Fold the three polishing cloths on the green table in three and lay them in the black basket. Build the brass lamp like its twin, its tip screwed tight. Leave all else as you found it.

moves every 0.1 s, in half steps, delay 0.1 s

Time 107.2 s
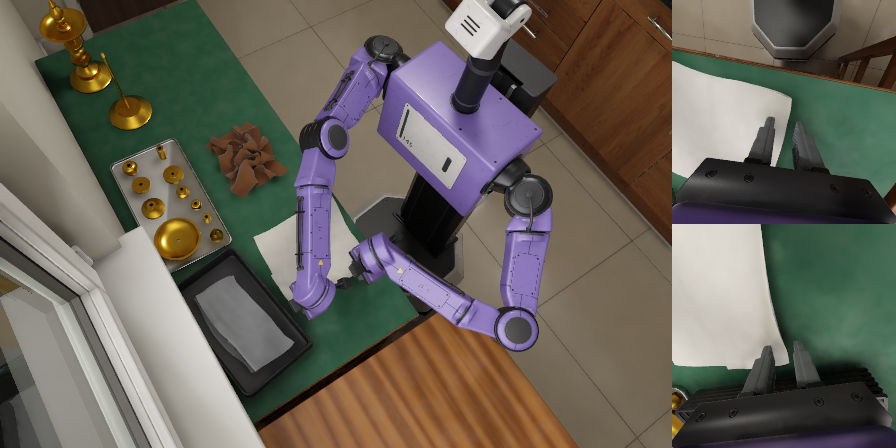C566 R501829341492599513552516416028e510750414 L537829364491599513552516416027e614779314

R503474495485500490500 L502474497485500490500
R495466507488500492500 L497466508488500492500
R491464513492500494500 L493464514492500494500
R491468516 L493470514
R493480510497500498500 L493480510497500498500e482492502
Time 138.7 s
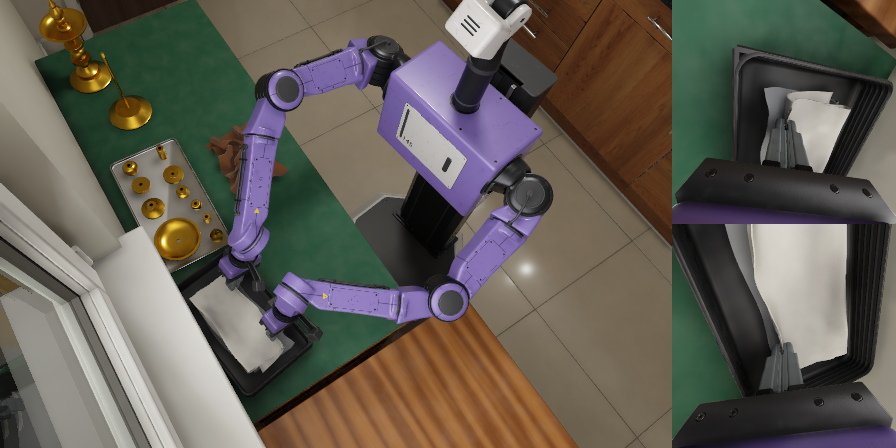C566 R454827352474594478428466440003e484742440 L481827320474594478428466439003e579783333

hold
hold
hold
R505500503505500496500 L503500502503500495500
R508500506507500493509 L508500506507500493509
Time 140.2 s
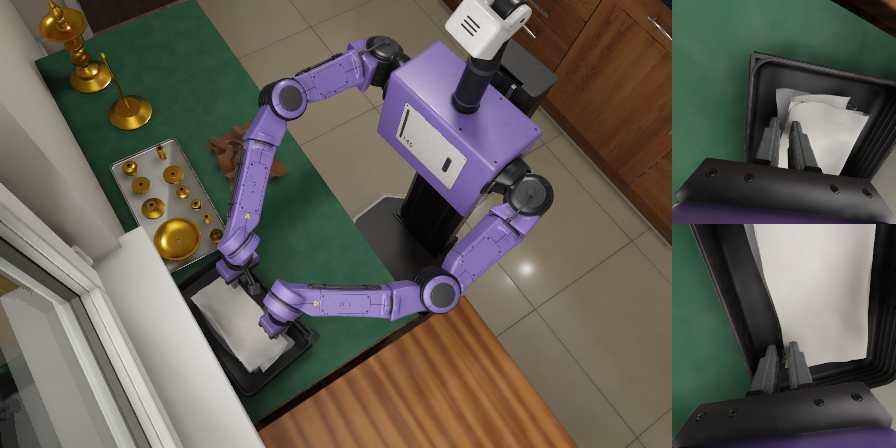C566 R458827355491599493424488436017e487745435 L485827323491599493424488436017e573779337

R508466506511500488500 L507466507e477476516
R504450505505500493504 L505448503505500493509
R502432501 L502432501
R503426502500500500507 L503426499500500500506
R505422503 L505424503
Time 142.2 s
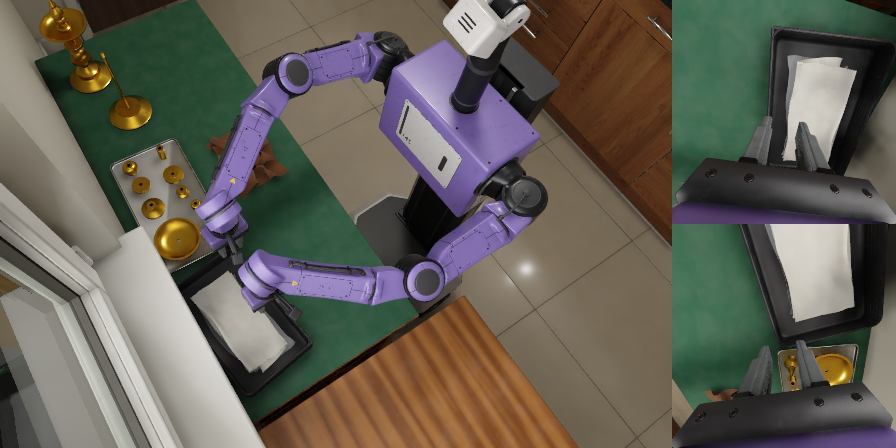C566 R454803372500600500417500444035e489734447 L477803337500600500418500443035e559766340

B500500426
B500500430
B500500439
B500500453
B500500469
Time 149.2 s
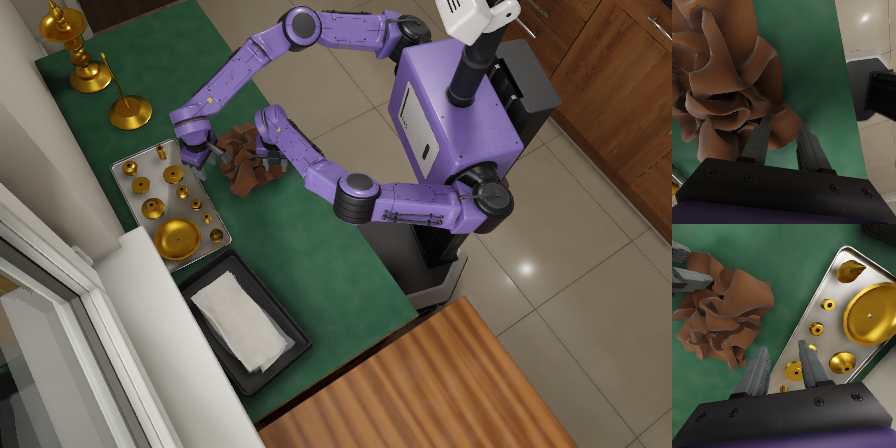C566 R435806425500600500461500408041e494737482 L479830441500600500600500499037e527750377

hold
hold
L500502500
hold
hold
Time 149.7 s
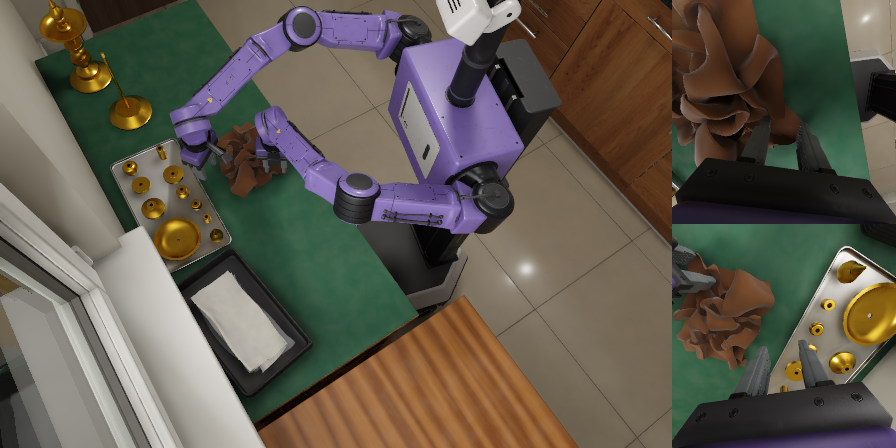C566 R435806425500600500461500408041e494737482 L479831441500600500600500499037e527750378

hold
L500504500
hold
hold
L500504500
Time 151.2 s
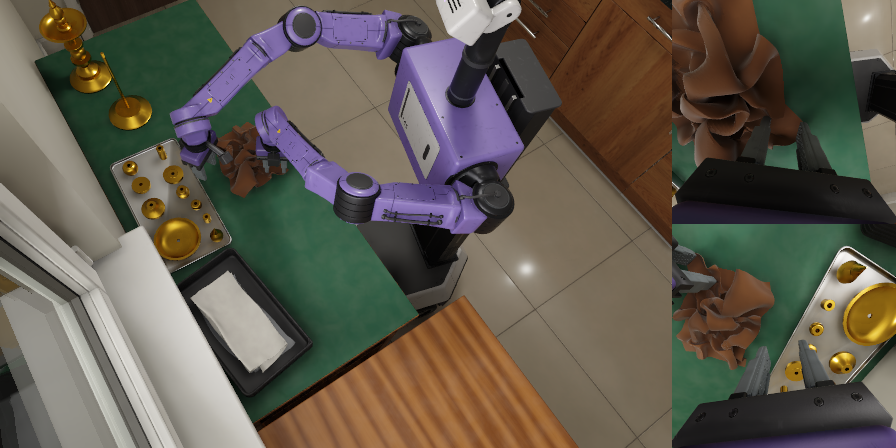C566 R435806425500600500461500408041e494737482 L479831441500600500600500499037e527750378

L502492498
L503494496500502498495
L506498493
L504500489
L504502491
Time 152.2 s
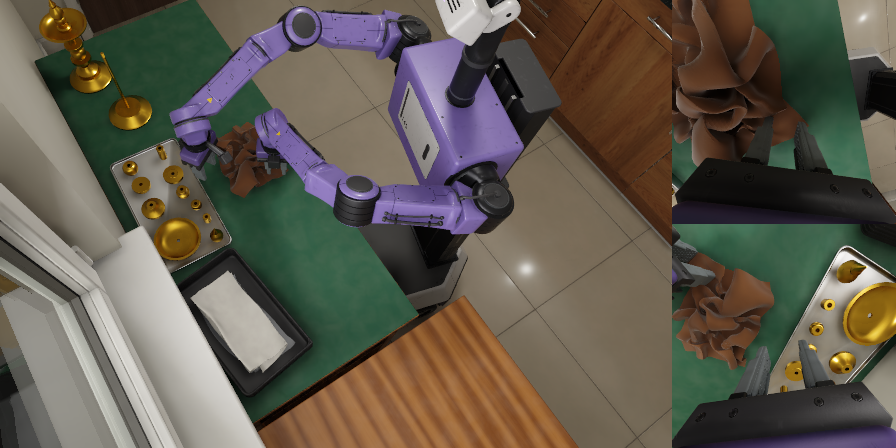C566 R435806425500600500461500408041e494737482 L480831440501600501600499498031e527750376

hold
hold
hold
L500502500
L500504500
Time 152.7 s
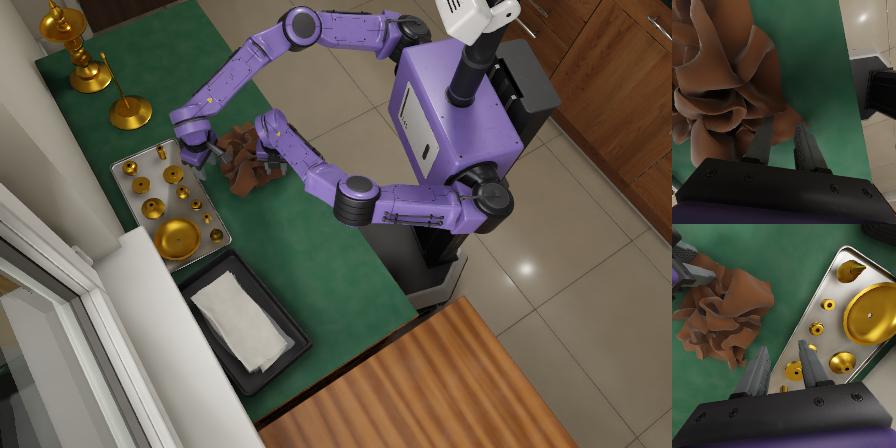C566 R435806425500600500461500408041e494737482 L480831440501600501600499498031e527750376

L500506500
L500506500
L500506500
hold
hold
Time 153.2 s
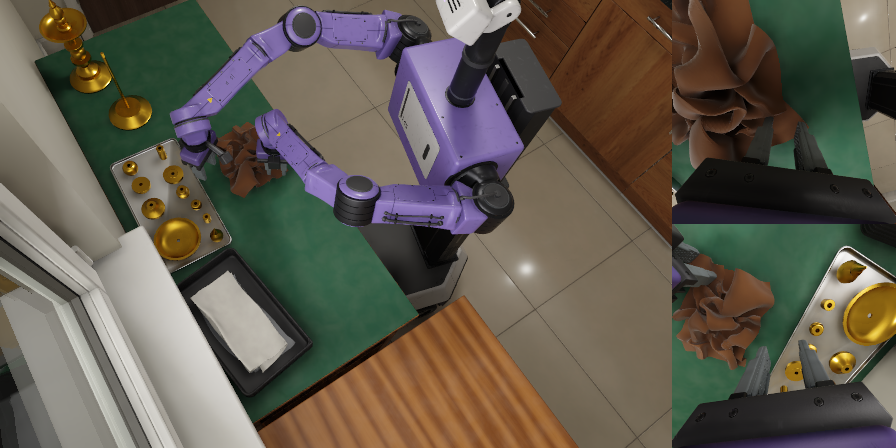C566 R435806425500600500461500408041e494737482 L480832440501600501600499498031e527750376

hold
hold
L500506500500500500500
hold
L500508500500500502500
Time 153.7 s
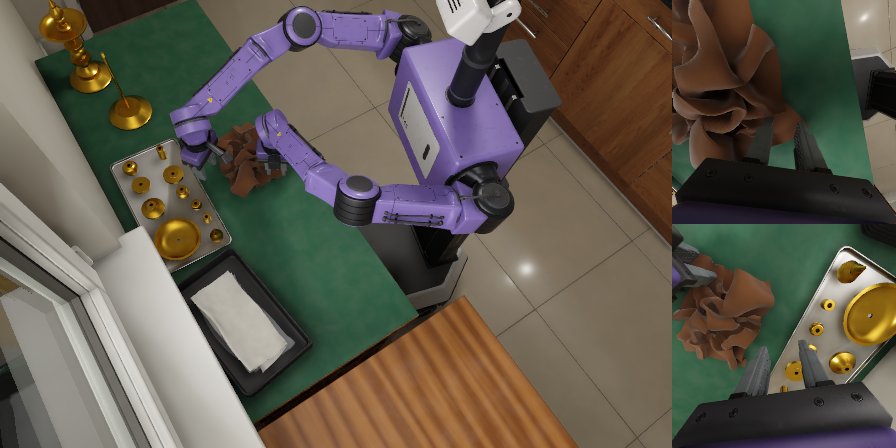C566 R435806425500600500461500408041e494737482 L480832440500600500600500498031e527750376

L500508500502500502500
hold
L500506500
hold
hold
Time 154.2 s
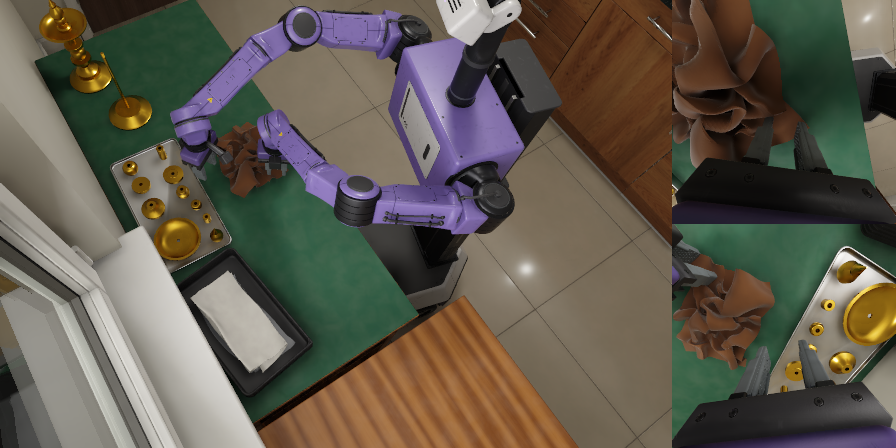C566 R435806425500600500461500408041e494737482 L480832440498600501600502498031e527749376

hold
hold
L500508500500500500500
hold
L500506500500500502500
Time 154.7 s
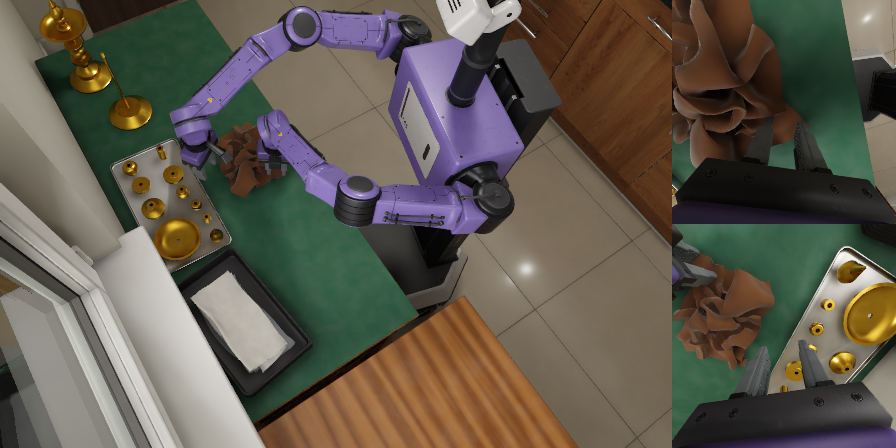C566 R435806425500600500461500408041e494737482 L480832440498600501600502498031e527749376

hold
L500508500500500502500
hold
hold
L500506500
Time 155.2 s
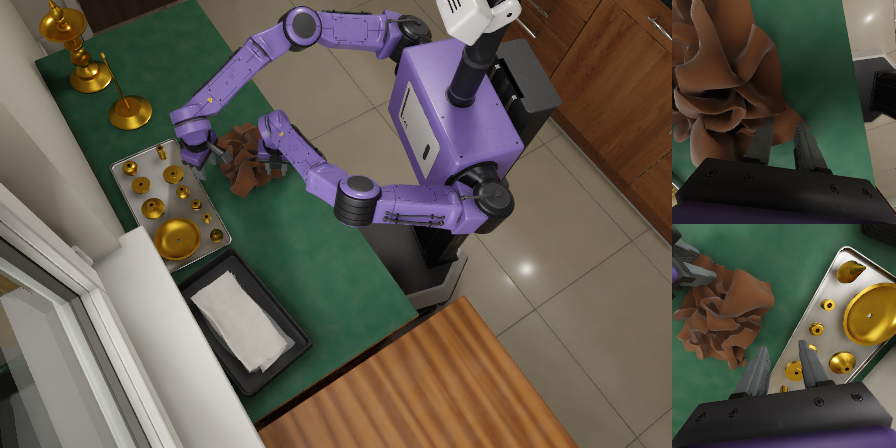C566 R435806425500600500461500408041e494737482 L480832440497600501600503498031e527749376

hold
hold
hold
hold
L500506500500500502495
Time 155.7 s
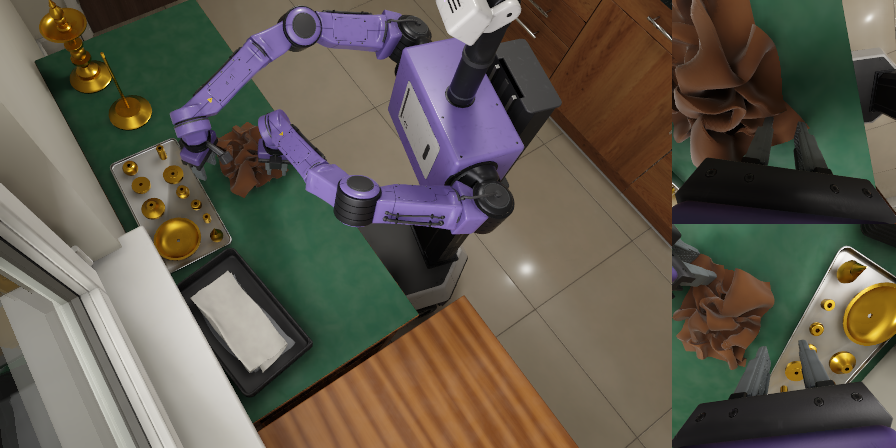C566 R435806425500600500461500408041e494737482 L480832440497600500600503498031e527749376

hold
hold
L498506500
L498506500500500500495
hold
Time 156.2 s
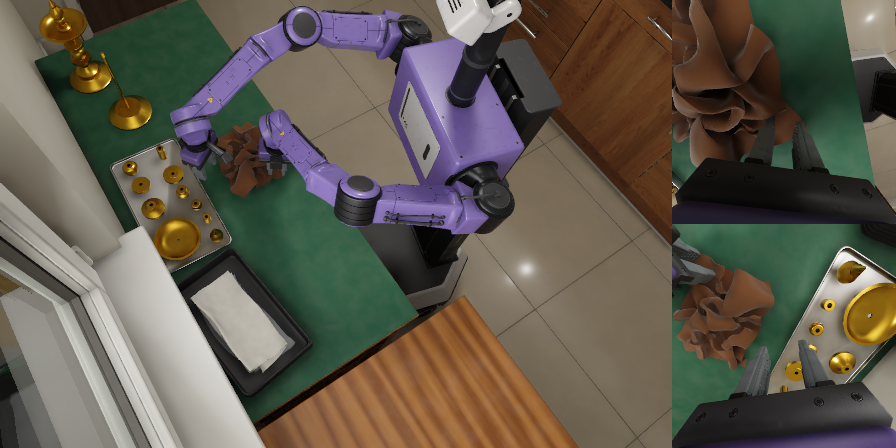C566 R435806425500600500461500408041e494737482 L480832440497600500600503498027e527749376

hold
hold
L496506499500500502495
hold
hold
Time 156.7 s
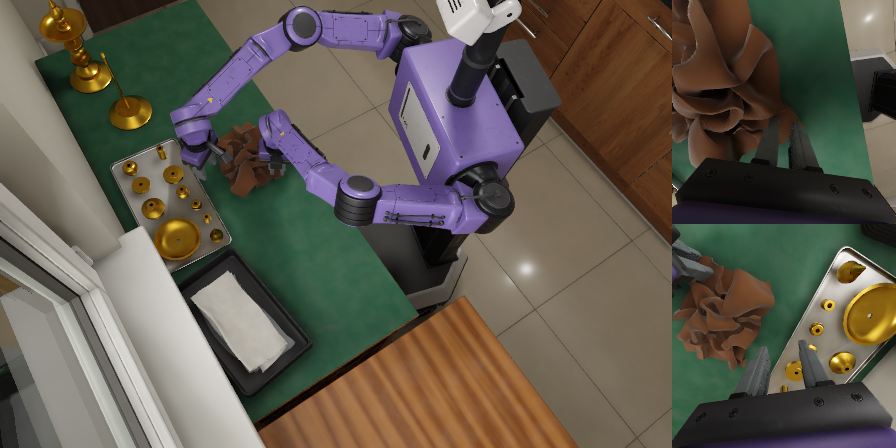C566 R435806425500600500461500408041e494737482 L480832440498600500600502498019e527749376

hold
L496506499500500502494
hold
hold
hold
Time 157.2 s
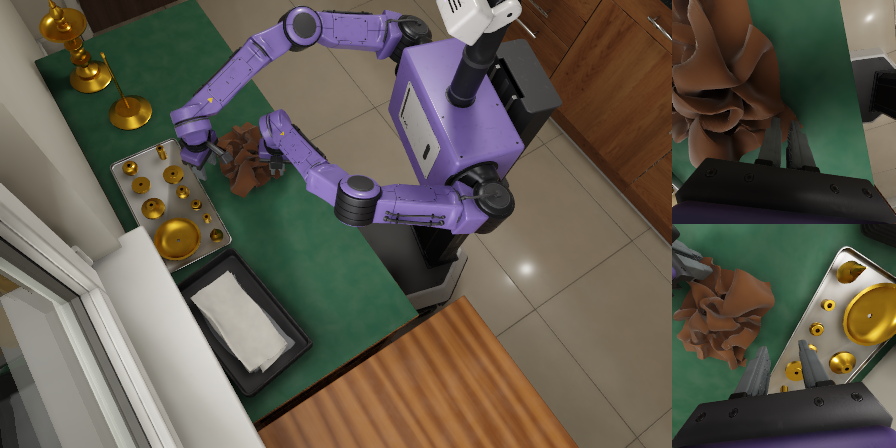C566 R435806425500600500461500408041e494737482 L480832440497600500600503498013e527749376

L496506499500500500493
L496506499500500500493
L496506499500500500495
hold
hold
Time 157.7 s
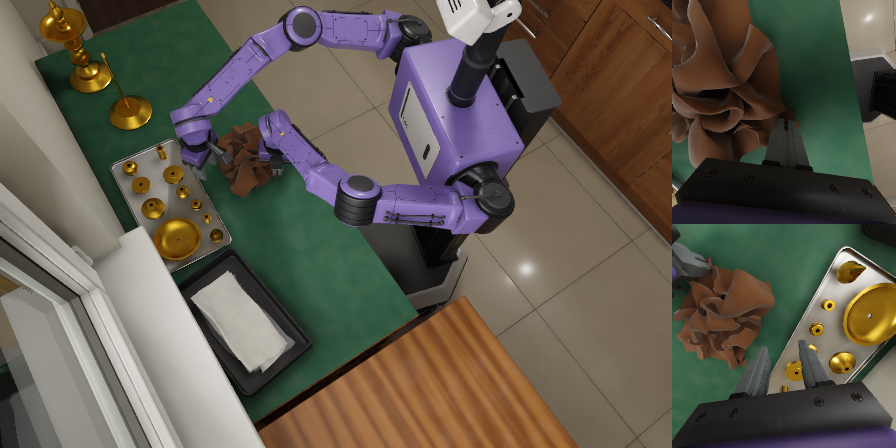C566 R435806425500600500461500408041e494737482 L480832440498600500600502498003e527749376

hold
hold
hold
hold
hold
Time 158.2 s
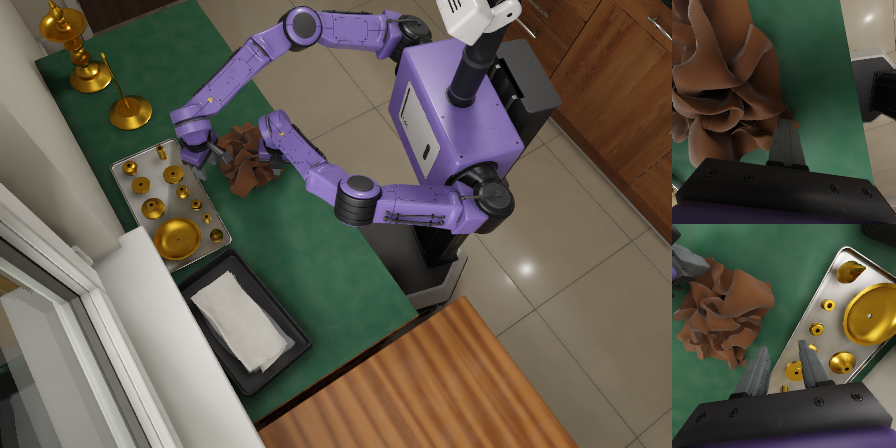C566 R435806425500600500461500408041e494737482 L480832440498600500600502498000e527749376

L500506498
L503504496500500498500
L509504494499500496500
L516504491
L523502486
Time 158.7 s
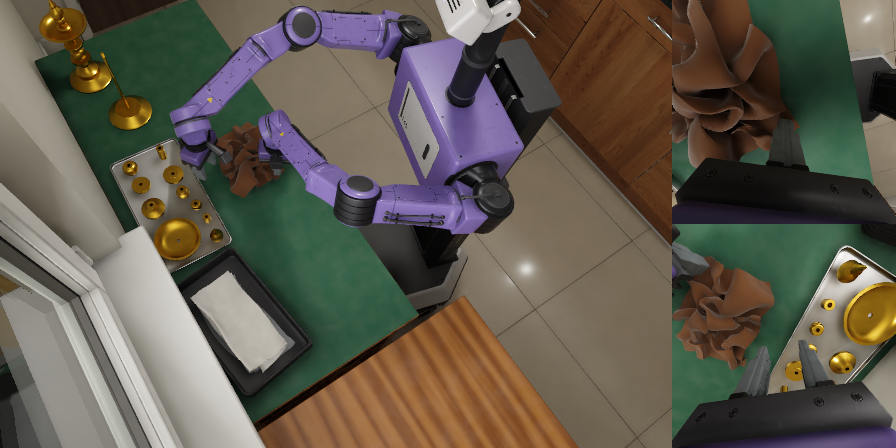C566 R435806425500600500461500408041e494737482 L480832440498600501600502499000e527749375

L528502483
L532502482
L532502484
L532502484
L532502484
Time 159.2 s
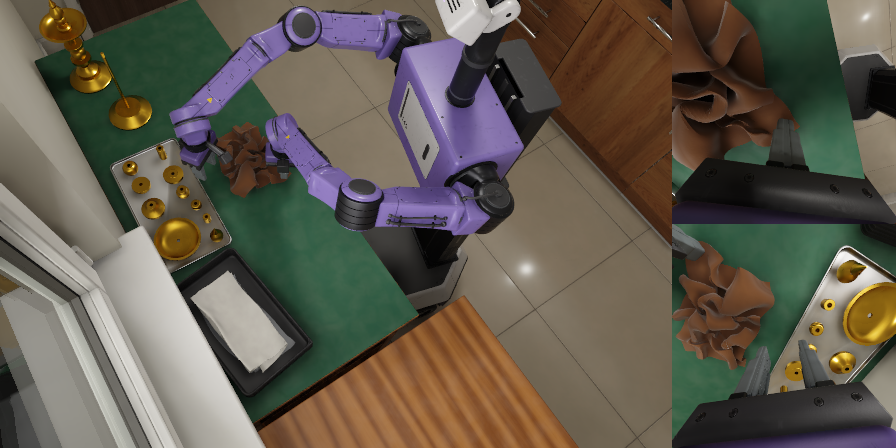C566 R435806425500600500461500408041e494737482 L486832437499600500600501498000e528745371

L532504482
L532502482
L532502482
L534502482
L532502484
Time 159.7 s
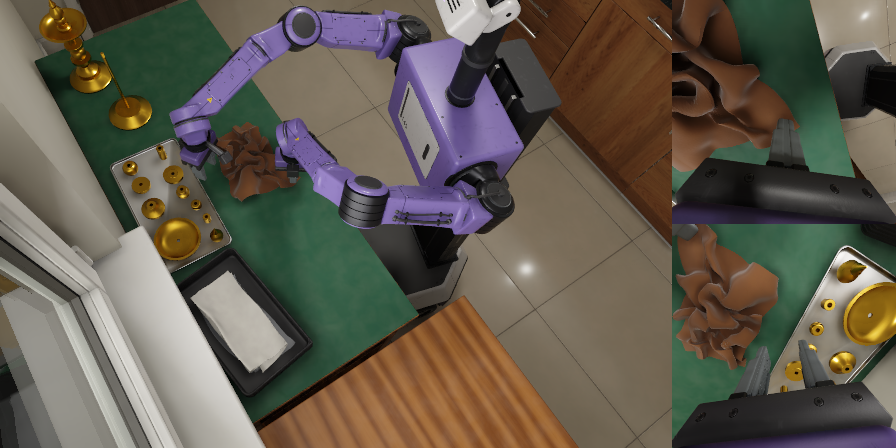C566 R435806425500600500461500408041e494737482 L492832433499600500600501498000e530737369

L528502485
L520502490
hold
hold
hold
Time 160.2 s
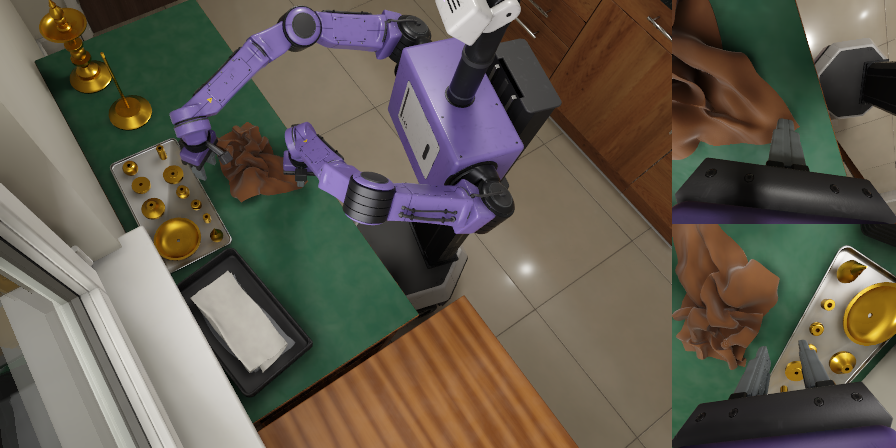C566 R435806425500600500461500408041e494737482 L497832431499600500600501498000e532732369

L502502498e502490509
hold
hold
hold
hold
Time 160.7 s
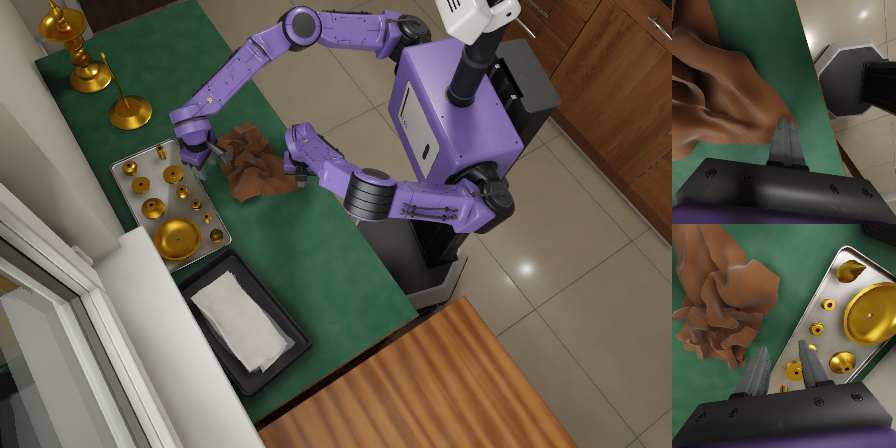C566 R435806425500600500461500408041e494737482 L497832431499600500600501498000e532730370

L500498498
L502494498500502500510e503490507
L502488498500504498507e506482509
L500484500500508498512e508478512
L498482502498518498500e506482509
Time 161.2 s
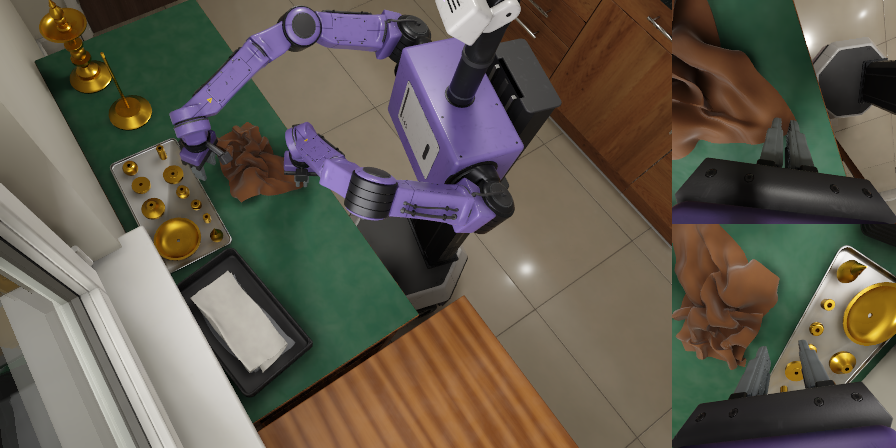C566 R435806425500600500461500408041e494737482 L498831430499600500600501497006e533729370

L496482501498530500510e506484509
L493482503500538500500
L491484502500542500508
L491486504500542500500
L491490504500542500506
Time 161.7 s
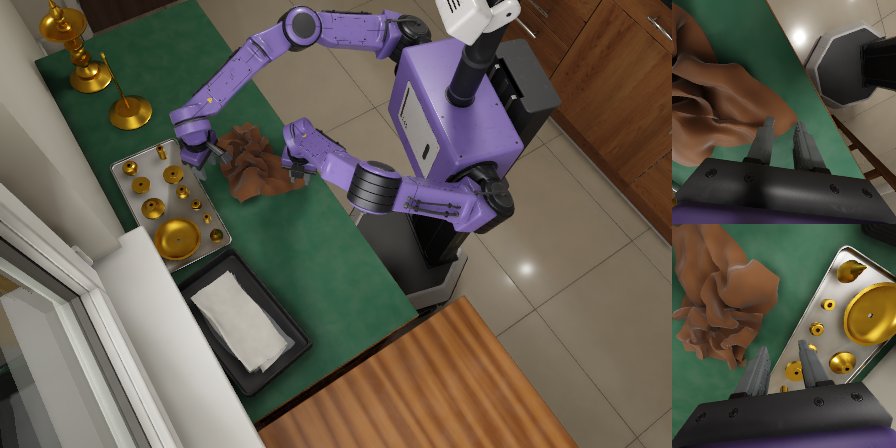C566 R435806425500600500461500408041e494737482 L497827431500600500597500476029e534726371

L491494506500542500500
L489498506500542500505e492522490
L489504506500542500500e489528492
L489506506500540500504
L491508506500540500500
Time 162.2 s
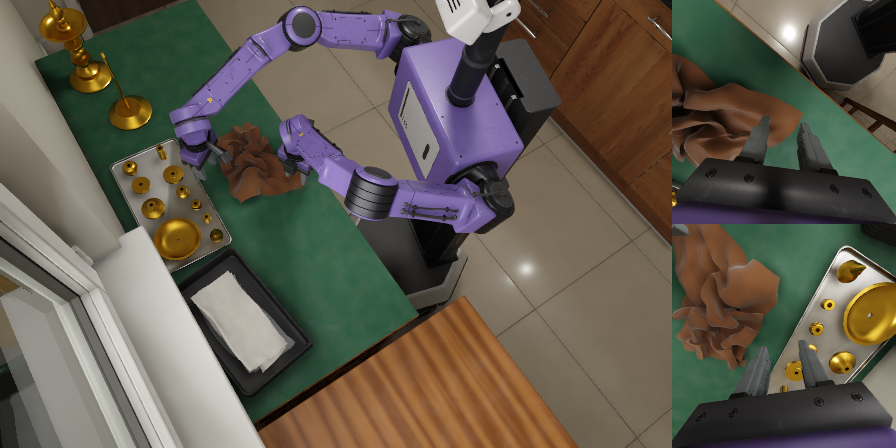C566 R435806425500600500461500408041e494737482 L494826432500600500584500446040e532730370

L495510505500538500500
L497516504500528500500
L500520502500516500500
L500522500500508500500
L500518500
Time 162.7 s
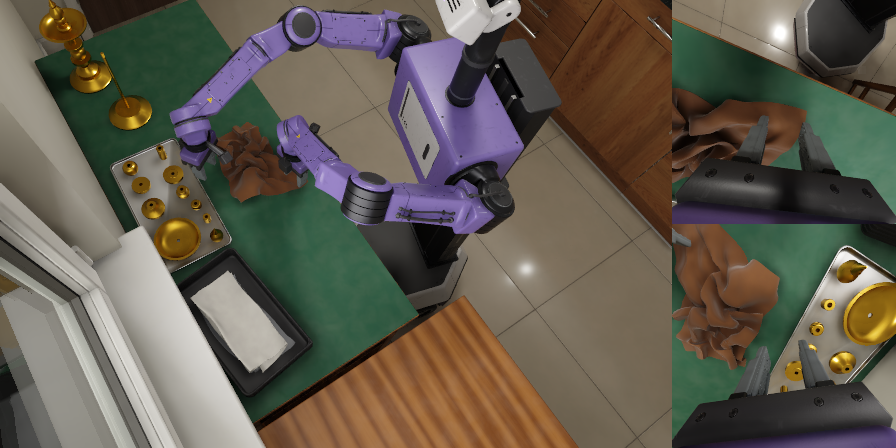C566 R435806425500600500461500408041e494737482 L493829433500600500569499427044e531734370

hold
L500504500
hold
hold
L500502498500502500500
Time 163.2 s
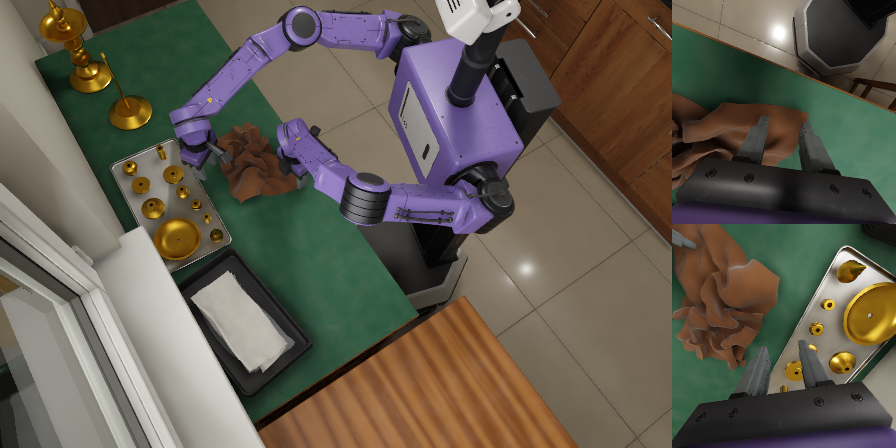C566 R435806425500600500461500408041e494737482 L493832433500600500568500426044e530736370

hold
L500504500
L500504500
hold
L500504500
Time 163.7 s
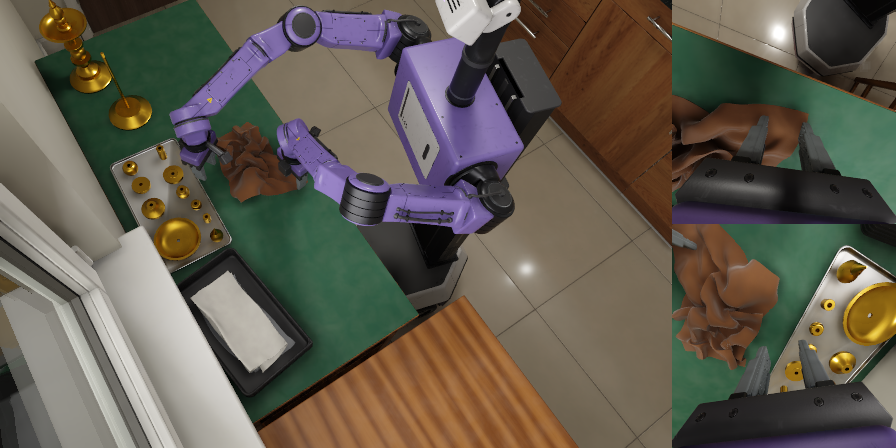C566 R435806425500600500461500408041e494737482 L493832433500600500567500426044e530736370

L500506500
hold
hold
hold
hold
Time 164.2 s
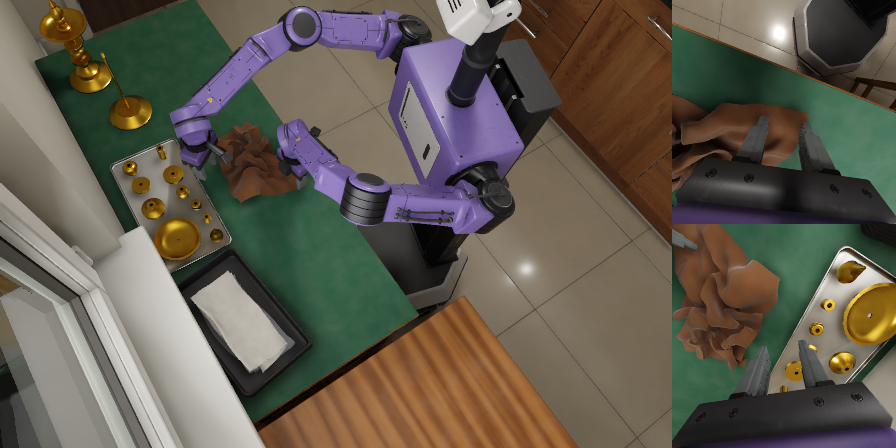C566 R435806425500600500461500408041e494737482 L493832433500600500567500426044e530736370

hold
L500508500500500500495
hold
L502506500
hold
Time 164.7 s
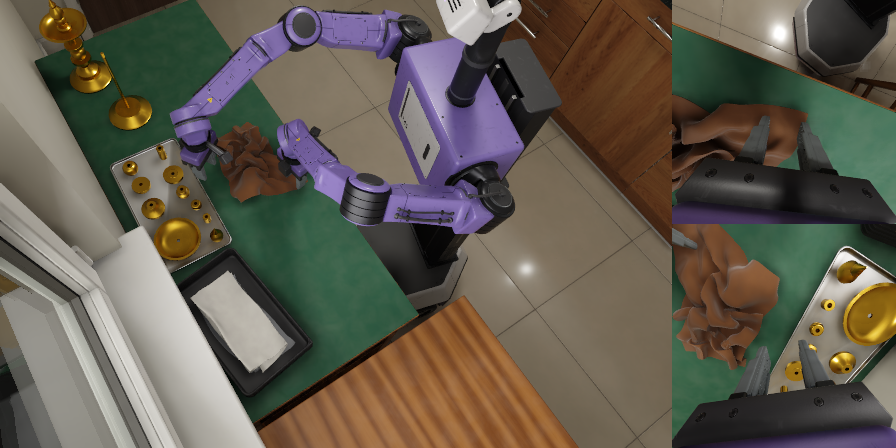C566 R435806425500600500461500408041e494737482 L493832433500600500567500426040e530736370

L500506500500500500494
hold
hold
L500508500
L500508500500500500493
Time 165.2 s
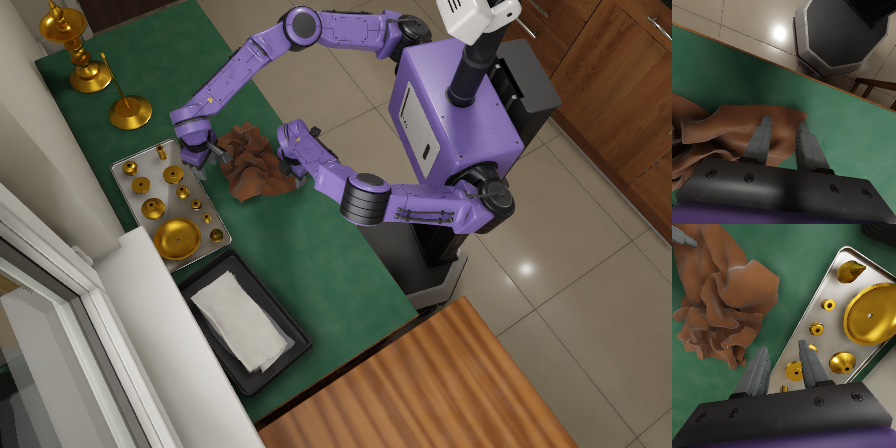C566 R435806425500600500461500408041e494737482 L493832433500600500567500426035e530736370

hold
L500506500
hold
L500506500498500500494
hold
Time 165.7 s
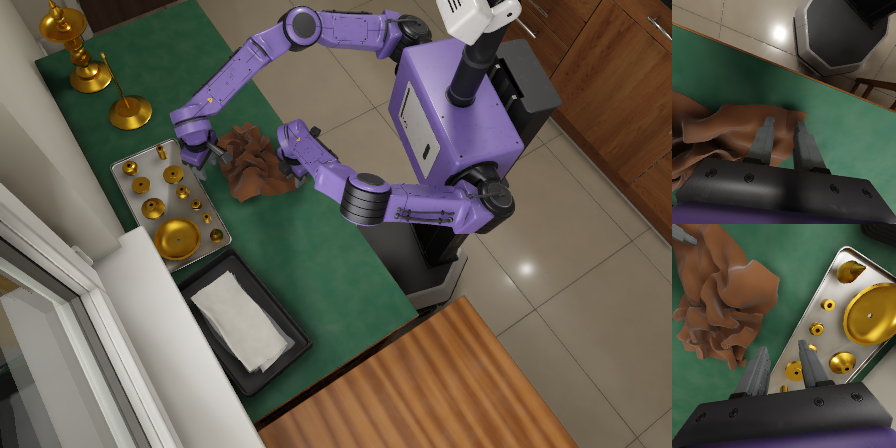C566 R435806425500600500461500408041e494737482 L493832433500600500567500426029e530736370

L500508500
hold
L502506498500500500494
hold
hold
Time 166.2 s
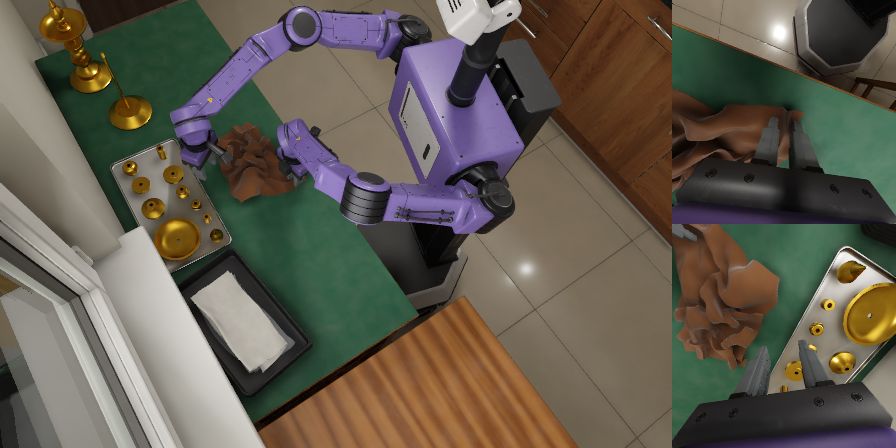C566 R435806425500600500461500408041e494737482 L493832433500600500567500426019e530736370

L500508498
L500508498500500500494
L500506498
hold
hold
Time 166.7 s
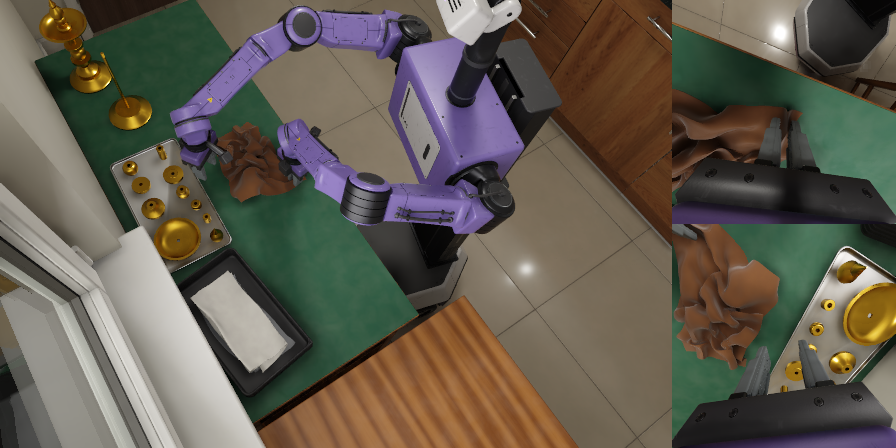C566 R435806425500600500461500408041e494737482 L493832433500600500567500426014e530736370

L500508500498500500493
L500506500498500500493
hold
hold
hold
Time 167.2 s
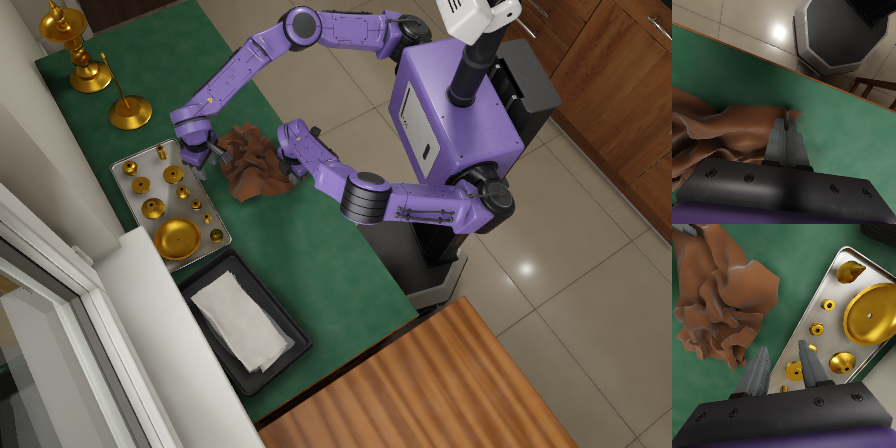C566 R435806425500600500461500408041e494737482 L493832433500600500567500426004e530736371

hold
L500508500
hold
hold
L500506500
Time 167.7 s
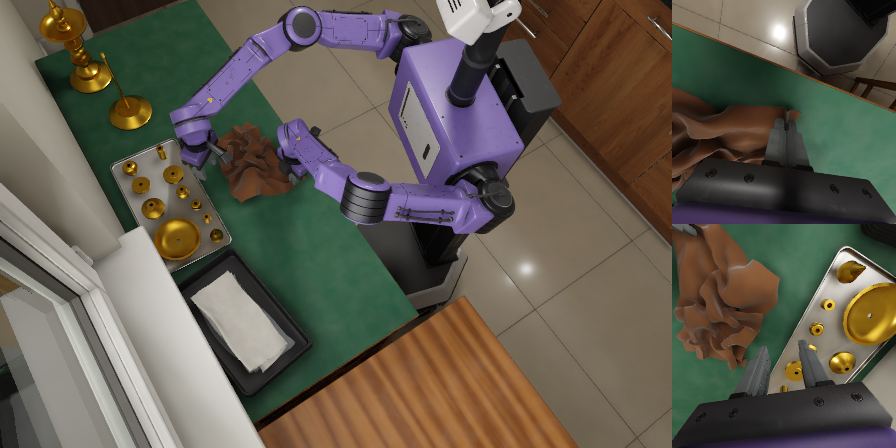C566 R435806425500600500461500408041e494737482 L493832433500600500567500426004e530736371

hold
hold
L500508500
hold
hold
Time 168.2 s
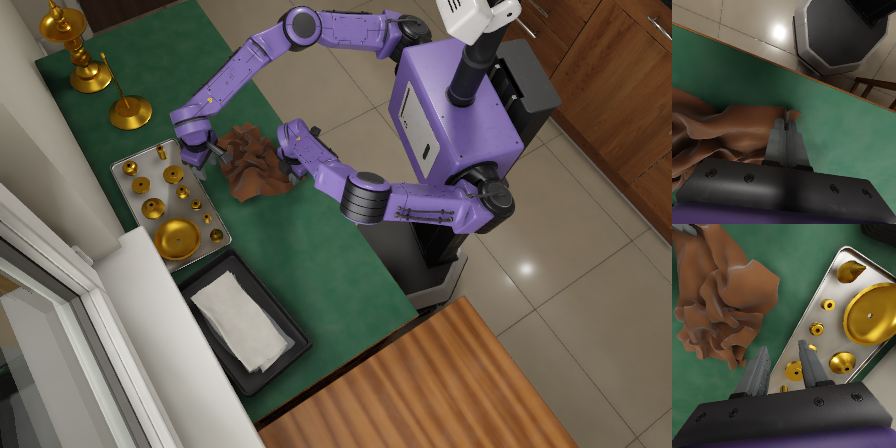C566 R435806425500600500461500408041e494737482 L493832433500600500567500426004e530735371

L500506500
hold
hold
L500508500
hold
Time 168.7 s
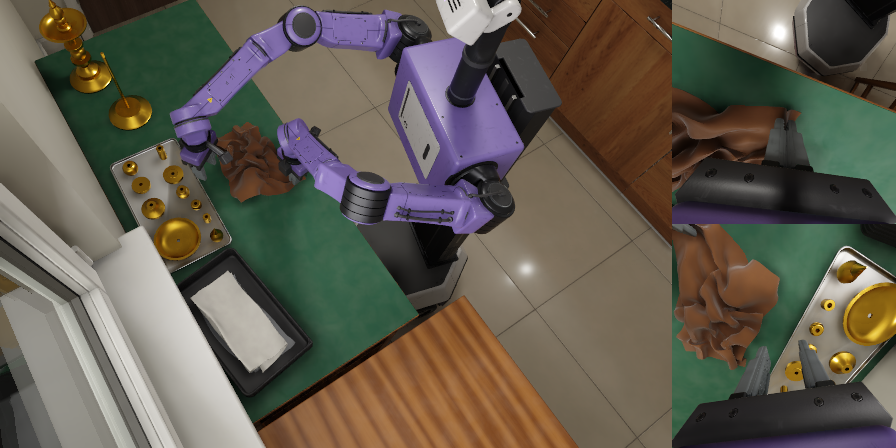C566 R435806425500600500461500408041e494737482 L493832433500600499567500426004e530735371

hold
L500506500
hold
hold
L500508500
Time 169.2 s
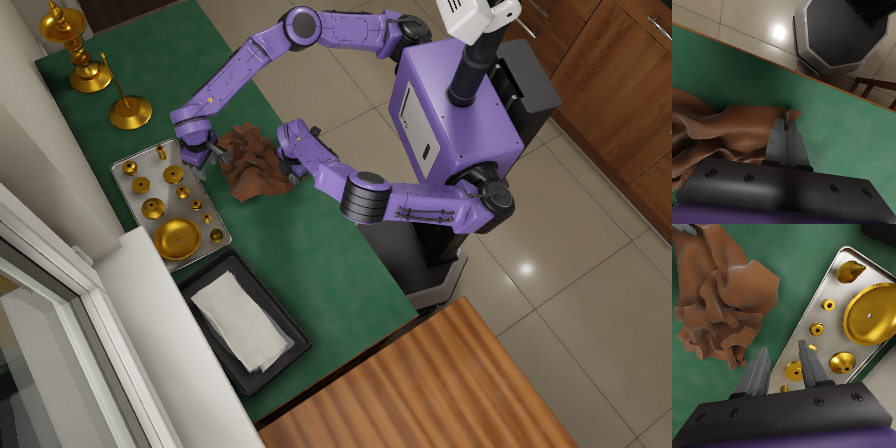C566 R435806425500600500461500408041e494737482 L493832433500600500567500426004e530735371

hold
hold
L500506500
hold
hold
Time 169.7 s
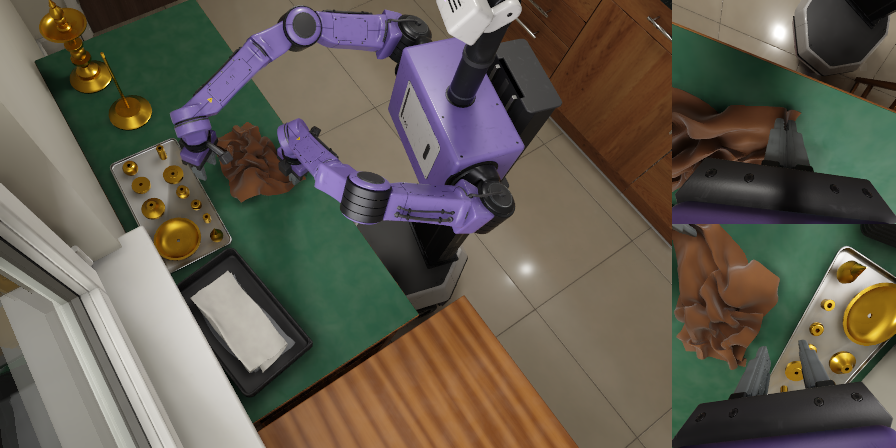C566 R435806425500600500461500408041e494737482 L493832433500600500567500426004e530735371

L500508500
hold
hold
L500506500
hold
